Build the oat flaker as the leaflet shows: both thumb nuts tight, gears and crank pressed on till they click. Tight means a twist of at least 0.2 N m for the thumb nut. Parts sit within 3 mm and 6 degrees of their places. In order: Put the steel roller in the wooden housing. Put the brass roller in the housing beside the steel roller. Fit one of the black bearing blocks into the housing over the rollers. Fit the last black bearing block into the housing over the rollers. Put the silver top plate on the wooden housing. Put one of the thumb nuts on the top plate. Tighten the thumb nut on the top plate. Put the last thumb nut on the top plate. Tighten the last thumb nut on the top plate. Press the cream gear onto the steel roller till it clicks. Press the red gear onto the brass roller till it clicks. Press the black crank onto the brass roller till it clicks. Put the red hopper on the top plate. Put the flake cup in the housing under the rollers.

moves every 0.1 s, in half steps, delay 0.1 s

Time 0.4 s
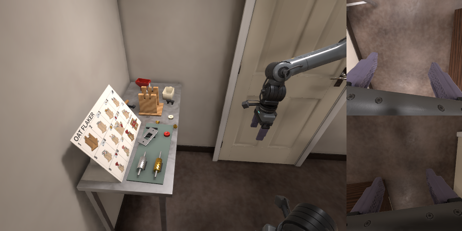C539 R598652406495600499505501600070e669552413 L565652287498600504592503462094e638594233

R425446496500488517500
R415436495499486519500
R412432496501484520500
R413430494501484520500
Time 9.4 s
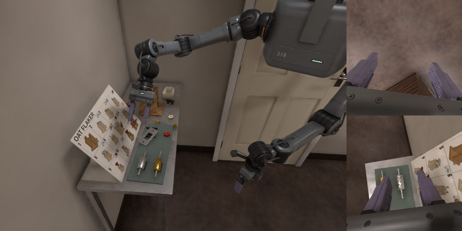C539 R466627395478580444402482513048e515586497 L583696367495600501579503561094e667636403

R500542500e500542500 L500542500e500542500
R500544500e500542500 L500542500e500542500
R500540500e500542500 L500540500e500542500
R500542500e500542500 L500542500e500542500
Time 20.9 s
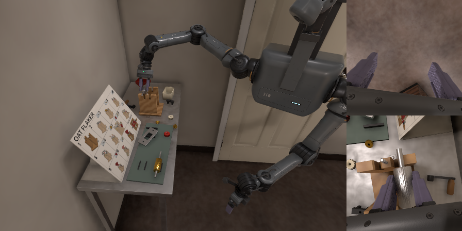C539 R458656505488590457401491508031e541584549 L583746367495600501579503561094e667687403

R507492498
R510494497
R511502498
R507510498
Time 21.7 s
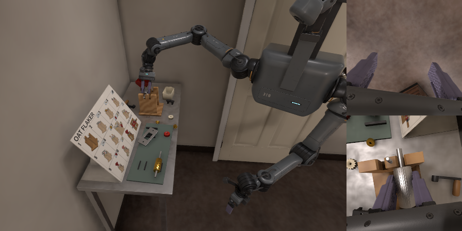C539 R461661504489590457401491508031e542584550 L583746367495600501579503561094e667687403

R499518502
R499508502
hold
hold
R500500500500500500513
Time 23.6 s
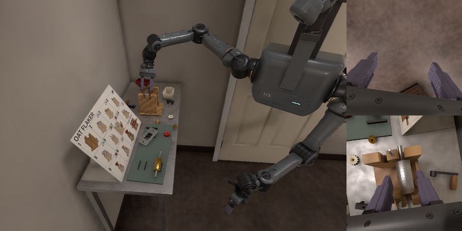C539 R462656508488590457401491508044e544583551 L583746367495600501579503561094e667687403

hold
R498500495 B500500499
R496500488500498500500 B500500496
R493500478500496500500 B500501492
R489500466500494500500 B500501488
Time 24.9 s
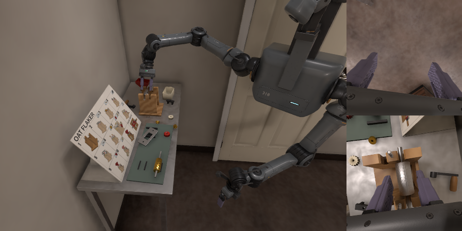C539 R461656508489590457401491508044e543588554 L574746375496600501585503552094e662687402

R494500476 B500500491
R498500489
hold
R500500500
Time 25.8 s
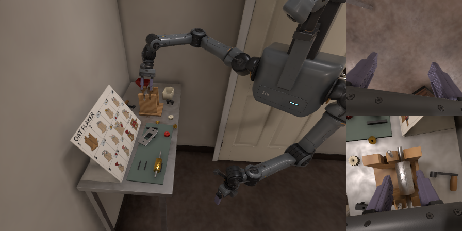C539 R461656508489590457401491508044e542590555 L572746377496600501587503550094e660687402

R507444481e510460495
R515430471497500501500e517450495
R528426453495500502500e522462504
R542430437495500502500e523484513
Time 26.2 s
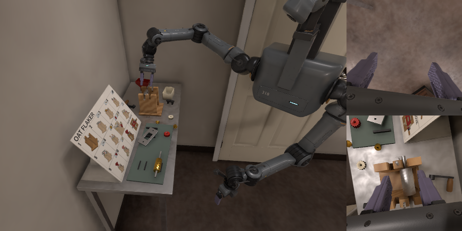C539 R463644504488589457401491509048e545581554 L572746377496600501587503550094e660687402

R553444425494500504500
R559460419492502504500
R565478415492502504500
R568490412492500504500
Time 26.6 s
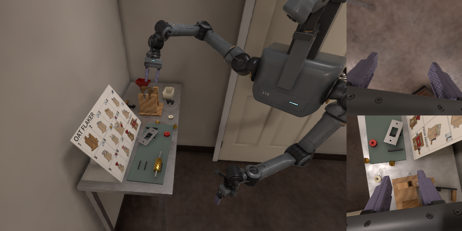C539 R474632488485587453401488510048e550580557 L572746377496600501587503550094e660687402

R563496408492500504500
R556498405492500504500
R545498399492500504500
R535498404495500502500e440554465
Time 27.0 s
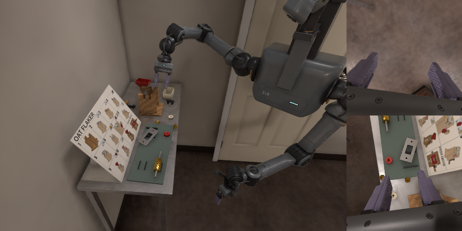C539 R488631468482584449402486511048e549585559 L572746377496600501587503550094e660687402

R520500433497500503500e447554466
R506500466497500501500e470534478
R502500484e480524484
R501500485e478528484
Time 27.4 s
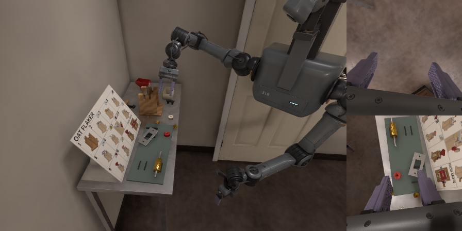C539 R493630453480582446402484512048e539595553 L572746377496600501587503550094e660687402

R500500483e474536478
R500500483e473542475
R501502485e479542475
R503502486498500499500e485528482
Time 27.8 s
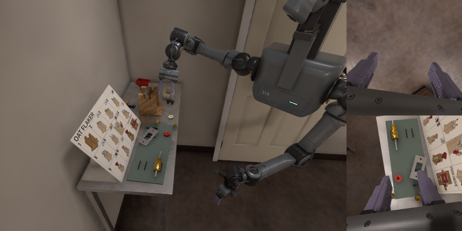C539 R493630449480582446402484512048e534602548 L572746377496600501587503550094e660687402

R503502486e490512488 Le500502500
R501498485e491504488
R501496481499500502500e490498486 Le500498500
R502502482e493500489
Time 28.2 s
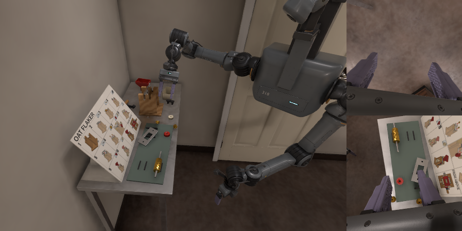C539 R493630446481581445402485512048e531606544 L572746377496600501587503550094e660686401

R502500484e493502489
R501500473e485500477 Le500500500
R495498437499500502500e468500448 Le500502500
R489500402e457496420
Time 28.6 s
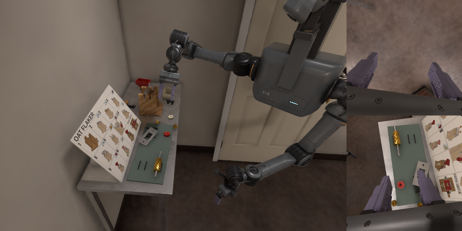C539 R494631442480581445402484512048e528606541 L572746377496600501587503550094e660686401

R485504390e456490410
R482510391e464484417
R482524398497502501500e476478425
R482540404e482488434
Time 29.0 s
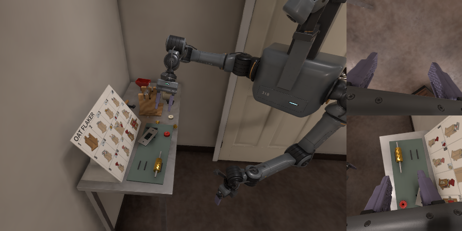C539 R491631419480581445402484512048e519603522 L572746377496600501587503550094e660687401

R486560414
R492580429
R496598454497500501500
R499606472
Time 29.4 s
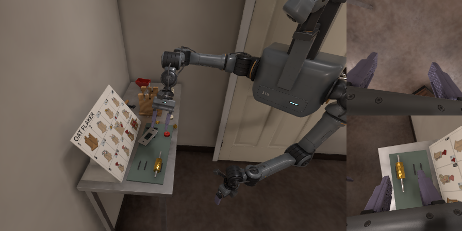C539 R488644400479581445402483513048e516604508 L572746377496600501587503550094e660687401

R502610484
R503604486
R502590488
R500570487
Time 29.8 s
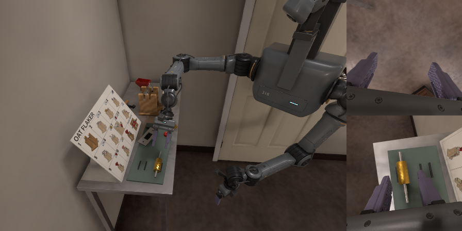C539 R488667395479580444402483513048e515613506 L572746377496600501587503550094e660687402

R496548488
R497530490
R496516492
R498510495
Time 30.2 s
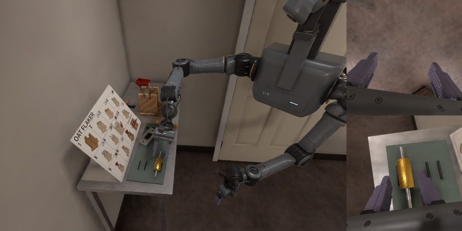C539 R487678392479580444402483513048e516618504 L572746377496600501587503550094e660687402

hold
hold
R498508495
R493516489
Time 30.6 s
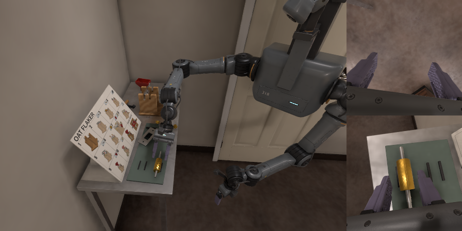C539 R487679391479580444402483513048e516618503 L572746377496600501587503550094e660687402

R492526482
R491530478499500502500
R492528480
R497522486
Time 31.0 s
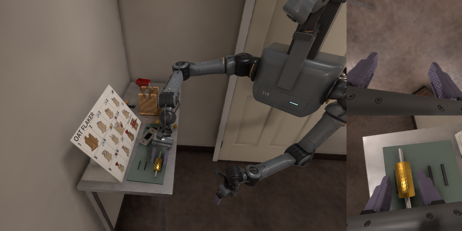C539 R485685388478580444402482513048e516620499 L572746377496600501587503550094e660687402

R498510493
hold
hold
R499500502500500500470
hold
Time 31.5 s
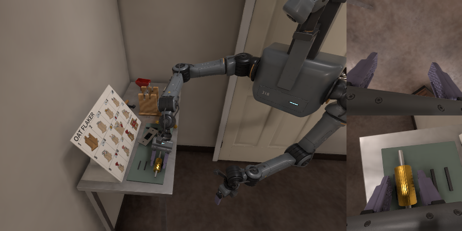C539 R485687386478580444402482513048e516622497 L572746377496600501587503550094e660687402

R500500500
hold
hold
hold
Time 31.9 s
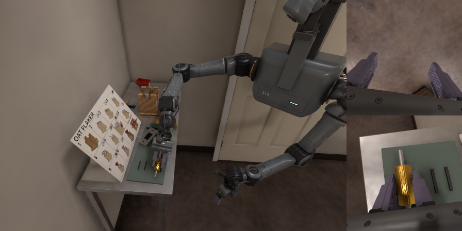C539 R485687386478580444402482513031e516622497 L572746377496600501587503550094e660687402

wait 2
R498486499
R498468499
R498438499
R499416502
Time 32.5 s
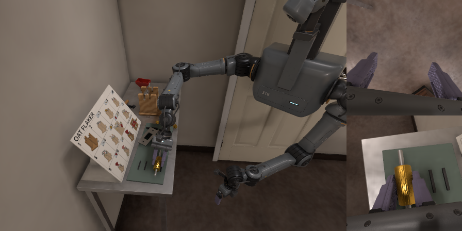C539 R485683386478580444402482513031e516621497 L572746377496600501587503550094e660687402

R497400501
R499394504
R499390504
R497390508499500502500
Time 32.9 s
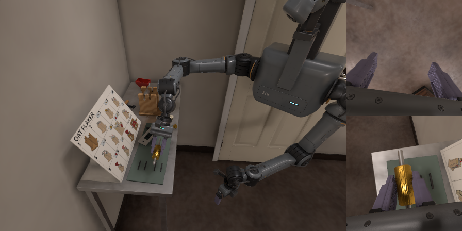C539 R485662387478580444402482513031e515613498 L572746377496600501587503550094e660687402

R496392516
R494396528501500504500
R493406549500500506500
R491420567501498509500
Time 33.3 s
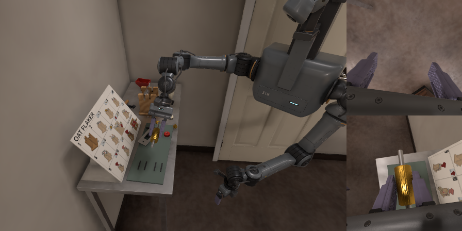C539 R484639392476579444403480513031e515604498 L572746377496600501587503550094e660687402

R486438584502498511500e511474570
R487454593502498513500e517478587
R487470601502500513500e523488594
R486480603502500513500
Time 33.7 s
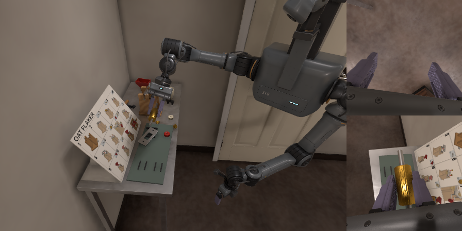C539 R482627411470577444405471511031e517599513 L572746377496600501587503550094e660687402

R485488605502498513500
R485494605502498513500
R485496605501498515500
R485496605501498515500
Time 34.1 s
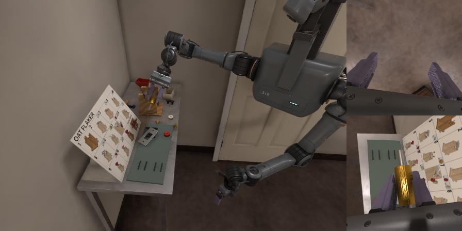C539 R478625434462574445408461510031e524601533 L572746377496600501587503550094e660687402

R485496605502500513500
R485494605502500513500
R486496603502498513500
R487498606501498515500
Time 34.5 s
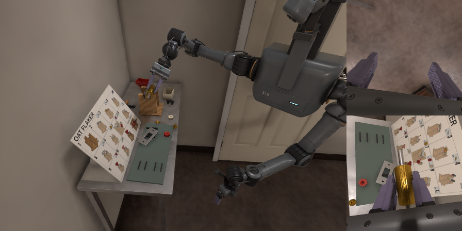C539 R475625457455571445413452509031e537605551 L572746377496600501587503550094e660687402

R485498605501500515500
R485500605503500514500
R485506605503500514500
R486512603501500515500
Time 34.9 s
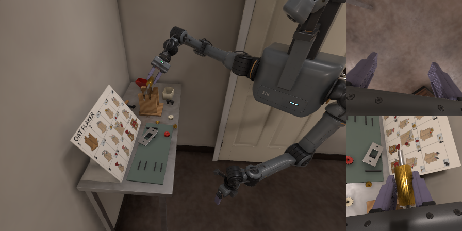C539 R472625481448566446419442507031e552609565 L572746377496600501587503550094e660687402

R487526600501498515500e576530536
R488542591502498513500
R492564563501500509500
R495582537
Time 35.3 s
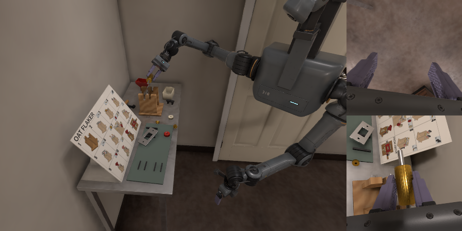C539 R470633501442561446425434506031e569615573 L572746377496600501587503550094e660686401

R498576516499500502500e525520507
R499562508499500502500e516518504
R501542503e508512501
R499526502e506506500
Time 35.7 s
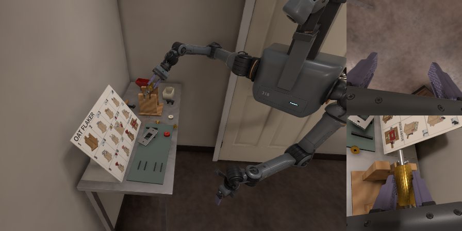C539 R469649505441560446426433506031e576619575 L572746377496600501587503550094e660687402

R499516502e504506499
R500508500
R500502500
hold
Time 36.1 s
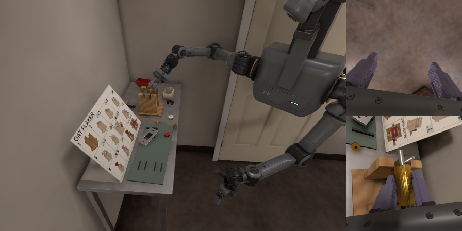C539 R469653505441560446426433506031e577620575 L572746377496600501587503550094e660686401

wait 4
R498496499
hold
hold
hold
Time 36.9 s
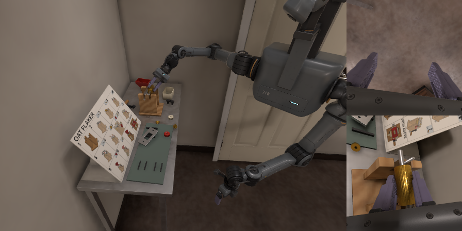C539 R469653505441560446426433506031e576620575 L572746377496600501587503550094e660686401

R500508500
R501520498
R502526501
R502528501
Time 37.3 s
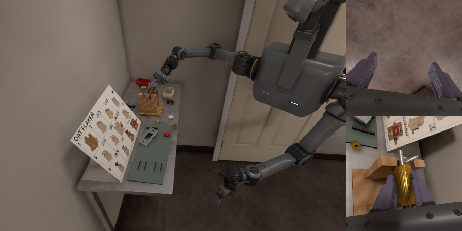C539 R469656504441560446426433506031e577620575 L572746377496600501587503550094e660686401

R499528502
R499522502
R499512502
hold
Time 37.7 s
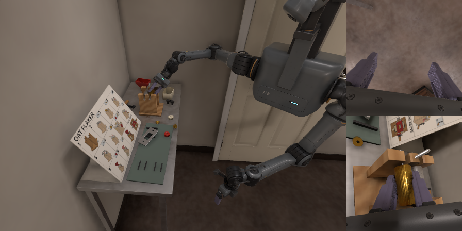C539 R469662505441560446426433506031e577621575 L572746377496600501587503550094e660686401

hold
hold
R500500500502500501510
hold
R500498500
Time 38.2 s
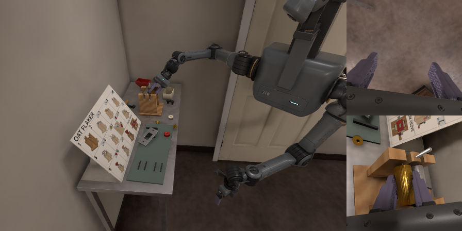C539 R469662505441561447426433506031e577621575 L572746377496600501587503550094e660686401

hold
hold
hold
R505498504e504506501
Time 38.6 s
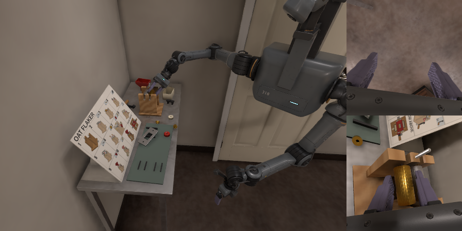C539 R469662505441560447426433506041e577620575 L572746377496600501587503550094e660686401

R513488511500498500500e514508503
R530482517499488496531
R549480518499474491500
R557488512498460487500
